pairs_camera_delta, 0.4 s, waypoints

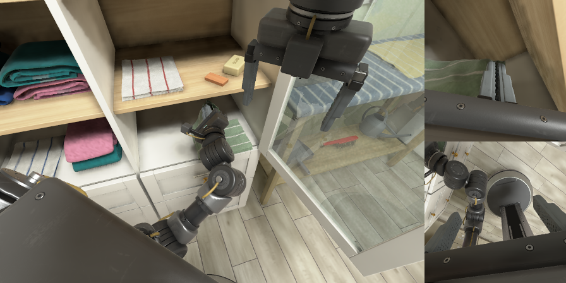R 111 -50 309, 0 66 76, 88 36 -31, 110. L -20 -109 697, -16 -70 70, 64 -61 -46, 3. Camera 643, 0 -66 -76

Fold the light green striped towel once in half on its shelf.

R: position x=+0 y=+0 z=+0 | L: position x=-96 y=+20 z=-15 rotation rx=+0.8 ry=-0.3 rz=-0.5 grip=+1
